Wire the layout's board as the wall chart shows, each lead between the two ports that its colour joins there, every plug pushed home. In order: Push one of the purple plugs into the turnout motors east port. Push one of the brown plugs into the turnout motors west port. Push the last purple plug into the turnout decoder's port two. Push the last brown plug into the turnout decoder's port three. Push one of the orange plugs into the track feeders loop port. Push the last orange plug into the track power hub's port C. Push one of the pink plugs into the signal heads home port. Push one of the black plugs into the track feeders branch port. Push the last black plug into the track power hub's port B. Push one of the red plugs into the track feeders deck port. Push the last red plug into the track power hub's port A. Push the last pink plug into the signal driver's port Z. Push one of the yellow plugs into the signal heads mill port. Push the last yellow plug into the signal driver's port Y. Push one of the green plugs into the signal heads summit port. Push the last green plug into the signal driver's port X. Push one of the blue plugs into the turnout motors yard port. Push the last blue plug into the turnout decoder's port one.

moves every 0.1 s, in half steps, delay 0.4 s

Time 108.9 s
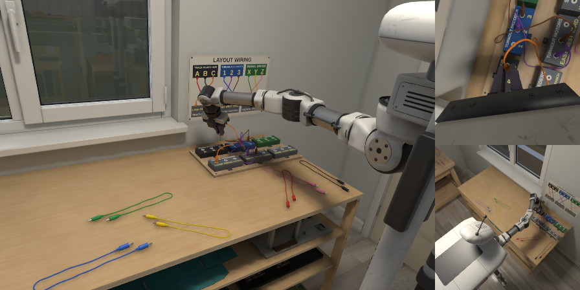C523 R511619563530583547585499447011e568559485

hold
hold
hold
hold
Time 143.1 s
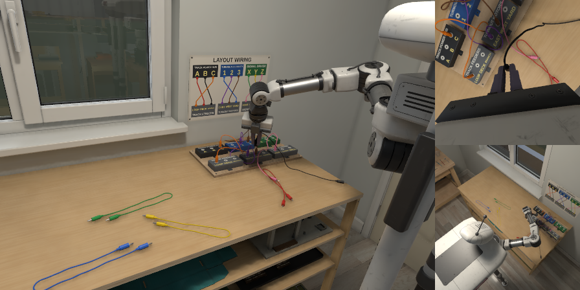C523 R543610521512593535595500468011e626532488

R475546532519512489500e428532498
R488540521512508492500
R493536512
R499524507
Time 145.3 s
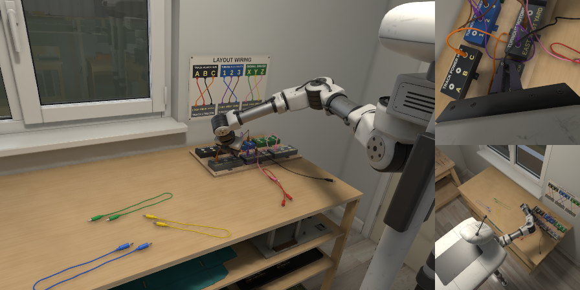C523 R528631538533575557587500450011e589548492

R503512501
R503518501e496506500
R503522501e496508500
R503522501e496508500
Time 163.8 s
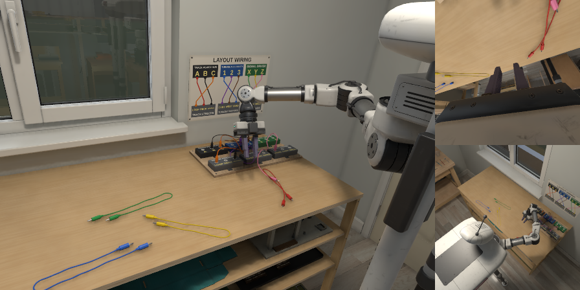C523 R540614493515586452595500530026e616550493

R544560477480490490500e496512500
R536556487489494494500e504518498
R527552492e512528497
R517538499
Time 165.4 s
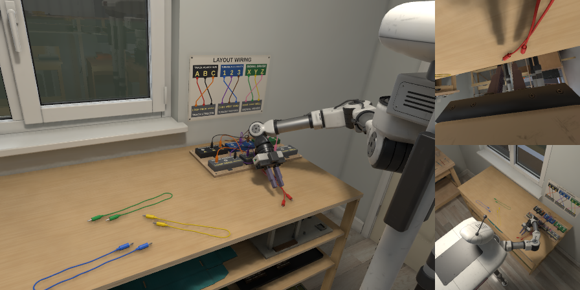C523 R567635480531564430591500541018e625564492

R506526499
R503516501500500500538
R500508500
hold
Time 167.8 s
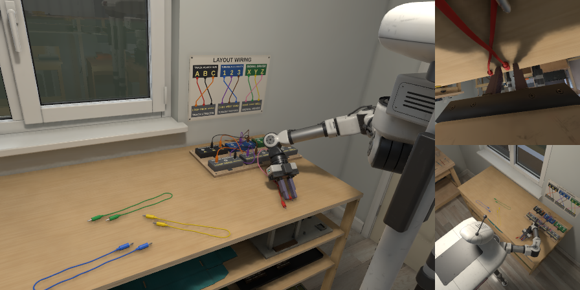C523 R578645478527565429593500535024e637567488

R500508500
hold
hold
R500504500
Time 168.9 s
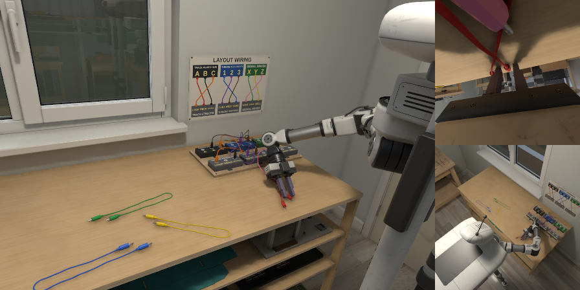C523 R577645481528564428594500535024e634568489

R499492498
R498480501503500501500
R493462508511504504500e517462499
R486446513519508507500
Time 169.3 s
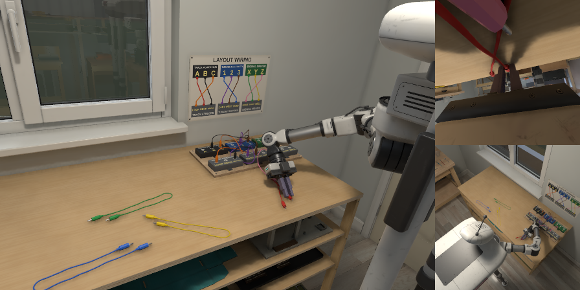C523 R577645481527564428594500535011e635568489

R476440520527512510500
R468442526532514512500
R462448531536516510500
R455452536537516509500
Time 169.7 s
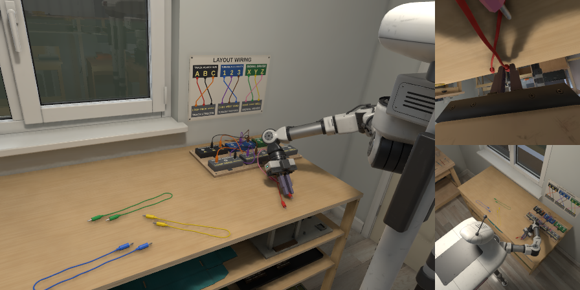C523 R576641481526567430594500535011e636565489

R449454542537514509500e495444498
R444458546537514509500
R441460550537516507500
R439464553537516507500
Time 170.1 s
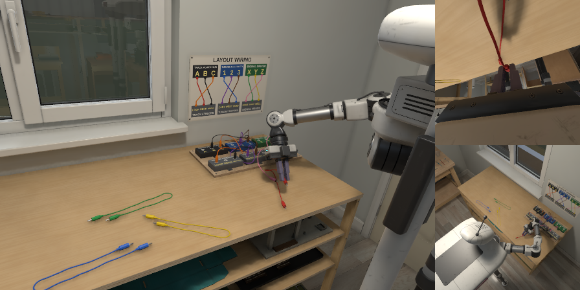C523 R570630486515582444597500526011e641554487

R435468555537516505500e463458506
R433472556539514504500e457458507
R434478557538514502500e448458507
R434482557538516502500
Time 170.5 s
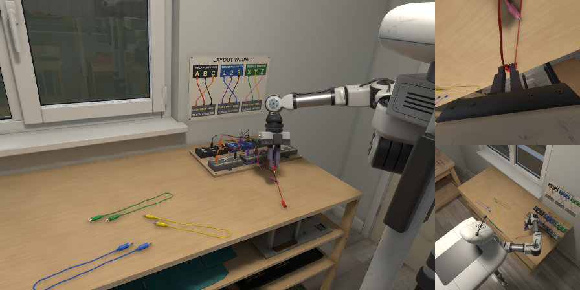C523 R559621496505594467599500515011e639544487

R436488557538516502500
R437492554539516499500
R439498553539514497500e429478504
R441504550539514497500e427482504
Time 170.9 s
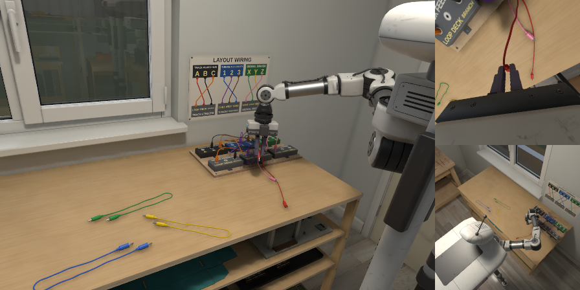C523 R546615507501600493600500505011e630535488

R447512547539514497500e424490503
R452518543539516495500
R457526540539516495500
R463532535539514493500
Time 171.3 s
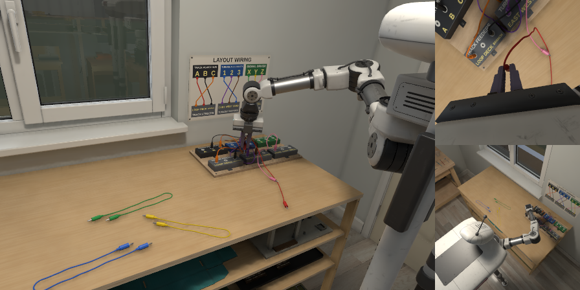C523 R533613518502598519600499494011e617530490

R473540526534514493500
R481542520530512493500
R490542511522508494500e450524497
R494536507512504497500
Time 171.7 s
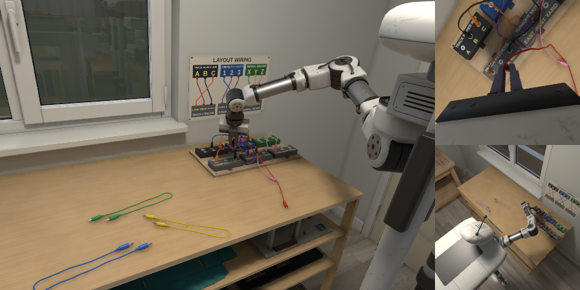C523 R522616527508589544599500483011e601530490

R499524503
R500514500
R500506500
hold
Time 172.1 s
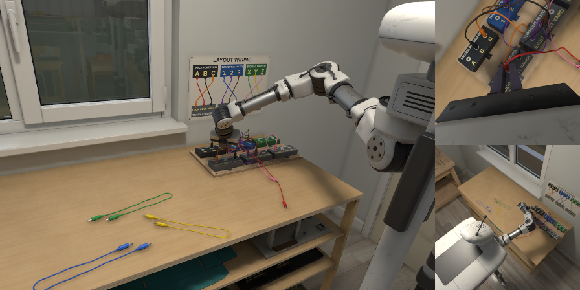C523 R517624532516578561597500475011e588536490

hold
hold
hold
R502510499502500499500
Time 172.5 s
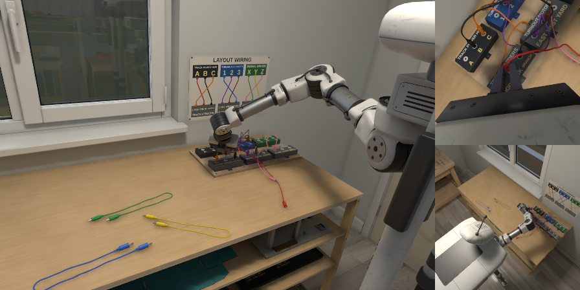C523 R517627532516577562597500474011e586538490

R502520499504500498500
R502520499
R500512500
R500508500
R500508500
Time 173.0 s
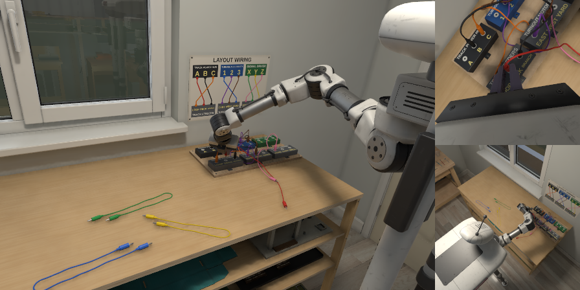C523 R517628532517576563597500474011e586538490

R500508500
hold
hold
hold
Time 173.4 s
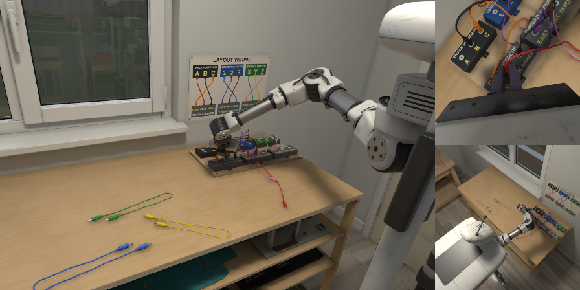C523 R517631532517575564597500474011e585541490

R500508500
R501514502
R501520502
R501522502
R501524502
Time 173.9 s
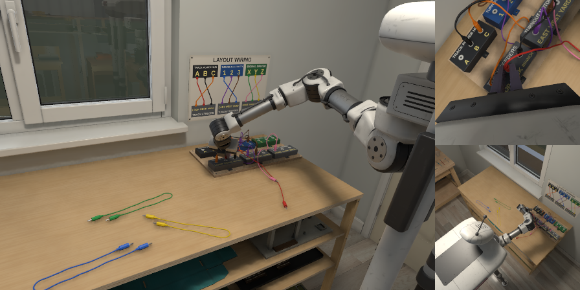C523 R517631532517575564597500474011e585541490

R502526504498500501500e498510501
R502524504e496506500
hold
R500512500
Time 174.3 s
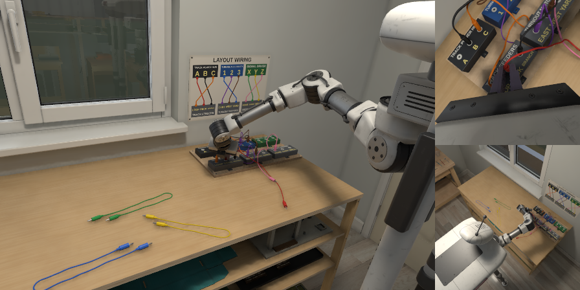C523 R517633532517575564597500474011e584542490

R502504499
R502500499
R502498499
hold
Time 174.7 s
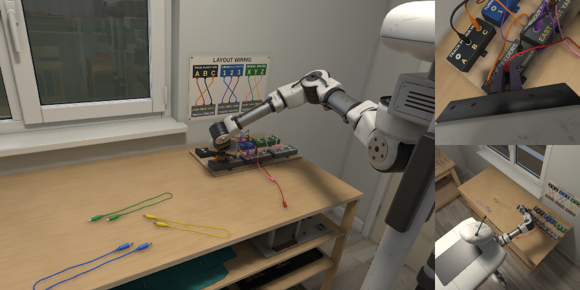C523 R517634532517575564597500474011e584543490

hold
R500498500500502500510
R500500500
hold
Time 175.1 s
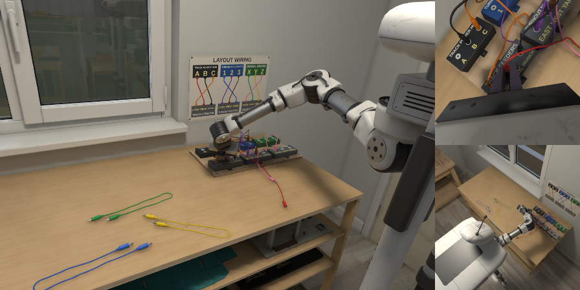C523 R518634532517575564597500474011e584542490

R501498497
R498488490
R494474478
R489450459e498462492
R491434443496498500500e504448489
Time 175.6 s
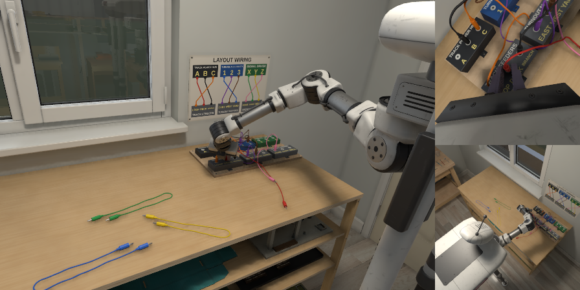C523 R518634532517575563596500474021e584542490

R493434437484496503500
R504448443470496507500
R512462450462496509500
R516470455460494508500
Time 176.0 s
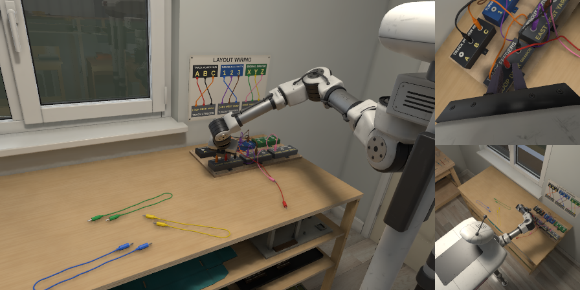C523 R517629528517575563596500474021e584539490

R521478455460494508500e562490504
R527482454458494509500
R532488456458494509500
R536494459458496509500
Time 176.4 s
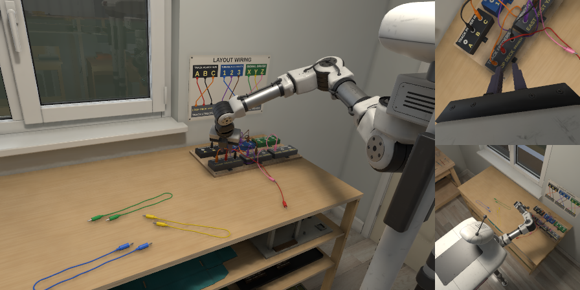C523 R517618516512586550597500476021e592531489

R538498462460496508500
R539500462460494508505
R540502463459494506500e558532501
R543504464459494506500e551536500
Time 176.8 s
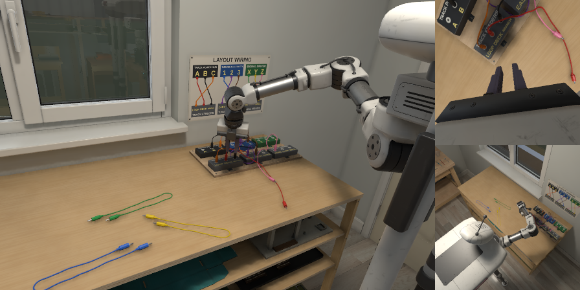C523 R522614507505597524598500481021e605530490

R542506467459494506500e548540499
R541508465459494506500
R541510465458494504500
R540514468458494504500
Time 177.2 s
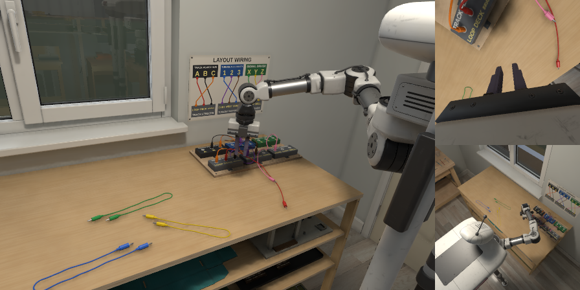C523 R530613499499600496599500485021e618537491

R539520471460494503500
R537524471460494503500
R536528472459494502500
R534532473459494502500
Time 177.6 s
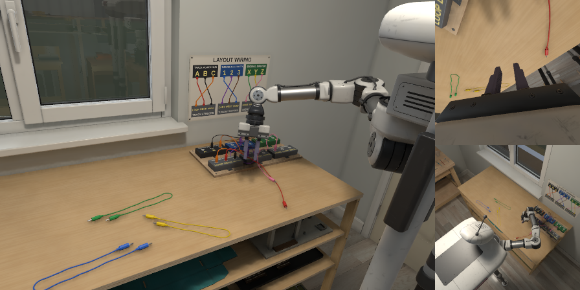C523 R538615492496595468599500489026e628546491

R530540475461494503500e506554495
R529546477466494503500e502552495
R525548482478496499500
R520546486
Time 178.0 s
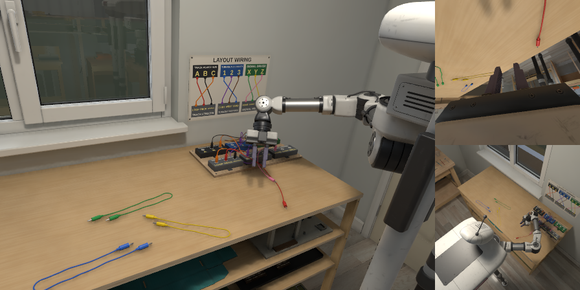C523 R546620486496581442600500493026e633558490

R514536491497500499500
R509522496
R504510498
hold
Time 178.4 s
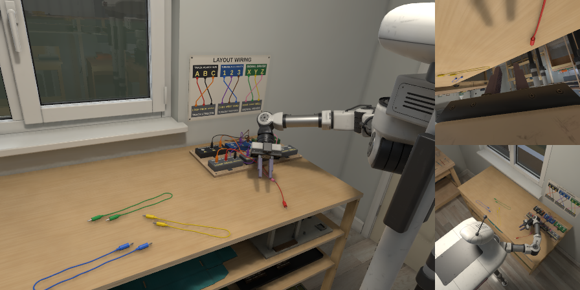C523 R552628481497565424600500496026e634569489

hold
hold
R515502489
R532506478500498500500
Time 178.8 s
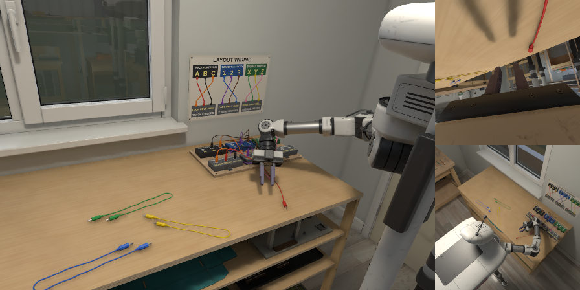C523 R554634480497564423600500496026e635572488

R550514465500496500500
R560522459500492500500e551504476
R558532459500490500500e543502480
R546540467500490500500
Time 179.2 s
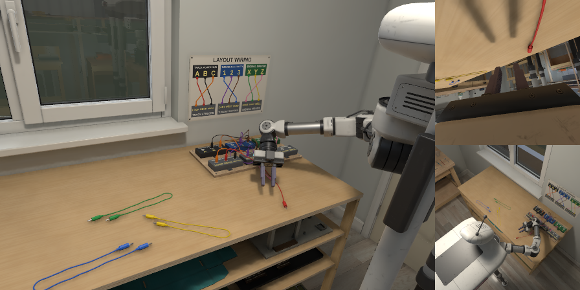C523 R556634478497564423600500496026e636572488

R528540480
R513534490
R505524496
R502514499
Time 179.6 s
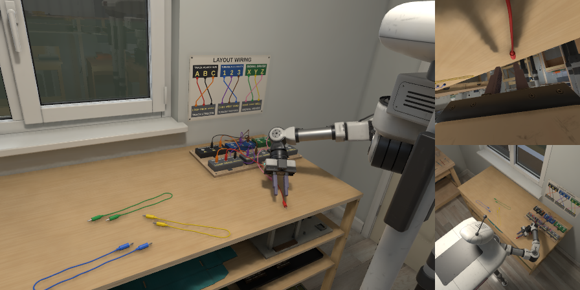C523 R567639470501565424600500502026e645573484

R501508502
hold
hold
R500504500
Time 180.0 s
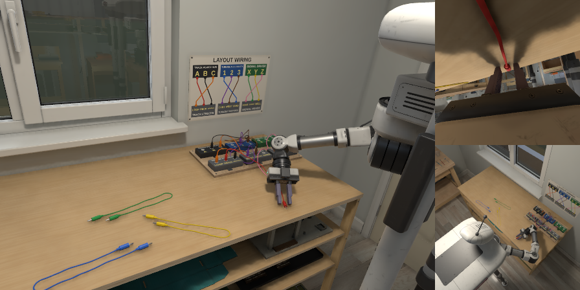C523 R570645468503564423600500503026e647576482

R500502500503500501474
hold
hold
R501502502500500500500
hold
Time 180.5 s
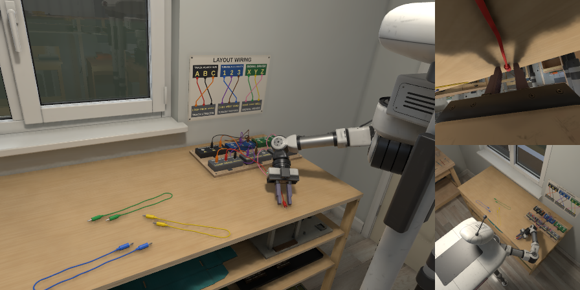C523 R570645468503564423600500504026e647577482

hold
R498500501
R498492501
R500480500
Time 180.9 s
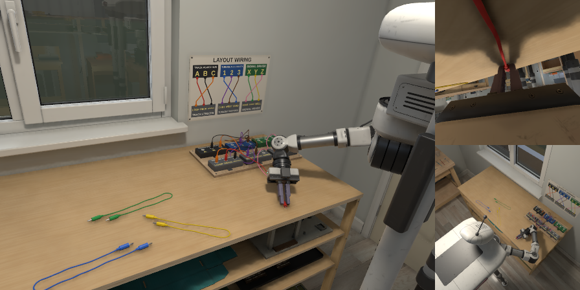C523 R570645468503564423600500504011e647576482

R501452502503500501500
R502428508506502499500e514450502
R502410519515502499500
R505402531522504501500
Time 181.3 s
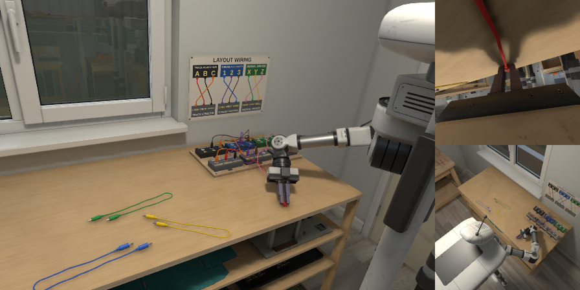C523 R570644469503564424600500504011e647576482

R506400541529506500500
R506400550530506499500e522414490
R506402559533506500500e514412487
R502408565533506500500e507414488
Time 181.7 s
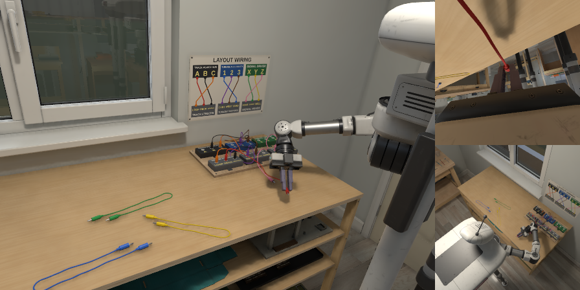C523 R570629471502570429600500503011e650567482

R490418573535506499500
R470424582534508497500
R448446586534508497500
R431464588535506499500e436454523
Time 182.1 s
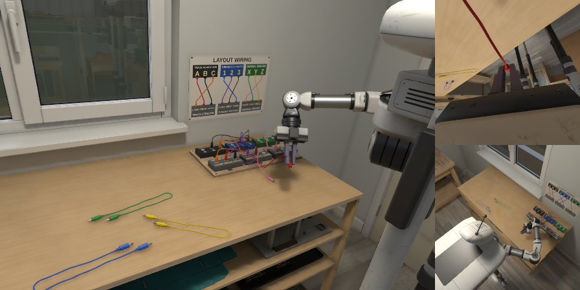C523 R572609482499585447600500498011e655550480

R418482585537506498500
R411494579536506496500
R405506575536506496500
R404514574536506496500e407484524
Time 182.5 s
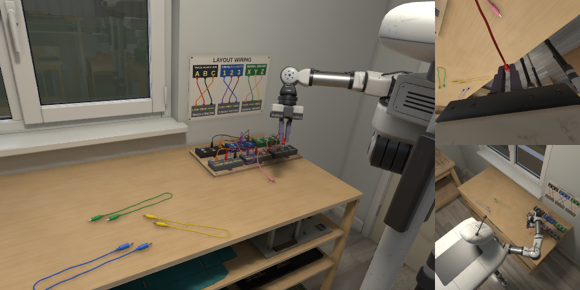C523 R564595499498595468600500493011e650537481

R403518572536508496500e401484520
R403518570538508496500
R403518570538506496500
R403518570535506495500
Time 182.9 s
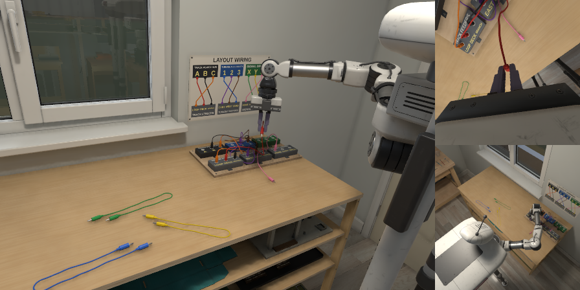C523 R546594515500600492599499489011e633532486

R403520572535506495500e388510502
R404522569537506494500e385512494
R406528568537506494500e384522488
R410536567534506493500e380538484
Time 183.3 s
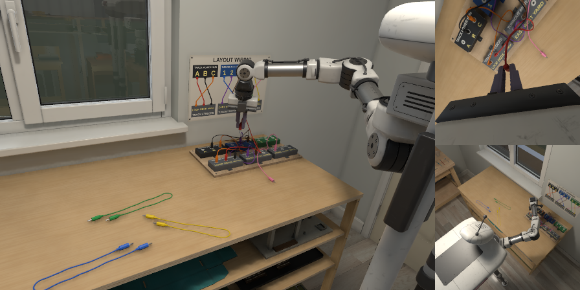C523 R526597529503599517599500484011e612530490

R417550563534506493500e386550478
R426564555534506493500e394560472
R444574542530504493500e409562472
R461576529524502495500
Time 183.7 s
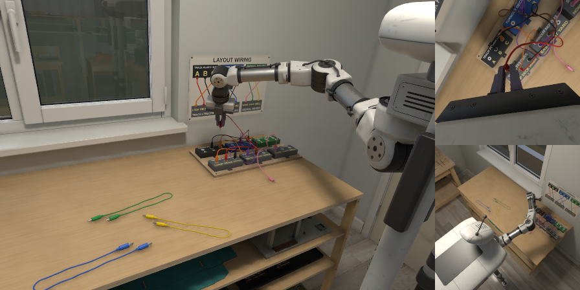C523 R507601543509592539598500479011e589533489

R480570518518502496500
R493562508510502498500
R499552503
R500540500502500499500
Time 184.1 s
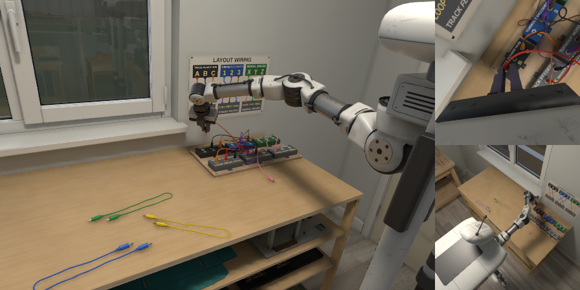C523 R493613553515581557597500475011e566544484

R500526500
R499516498
hold
hold
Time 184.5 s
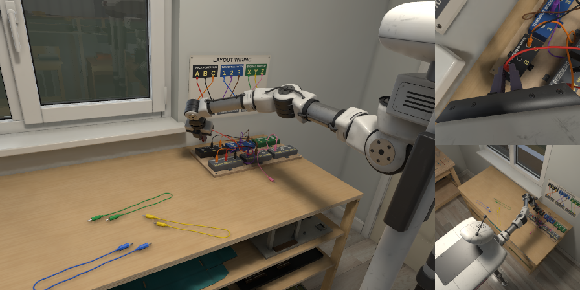C523 R492624555517577562596500474011e560554481

hold
hold
hold
R503510501502500499500
